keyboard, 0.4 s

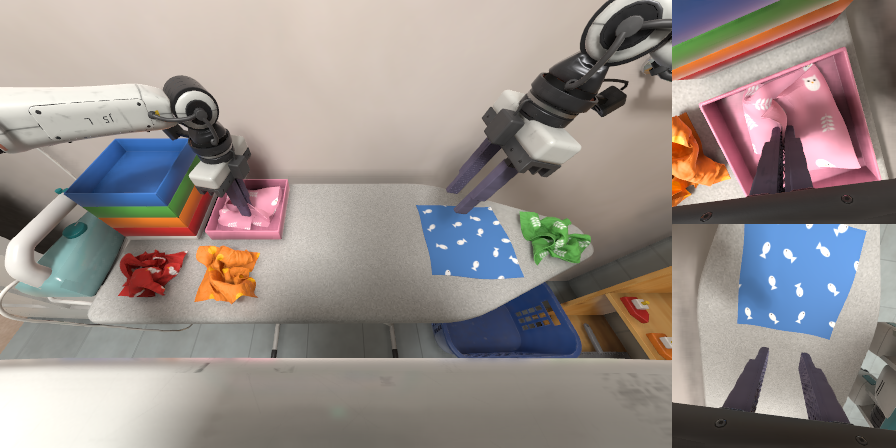R 236 321 287, -20 98 0, 0 0 -100, 40. L -221 433 348, 0 100 0, 21 0 98, 3. Base. Head 0 55. Camera 1344, 0 82 57, 100 0 0

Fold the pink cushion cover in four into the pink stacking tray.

L> d1 r31 w9 q1 x1
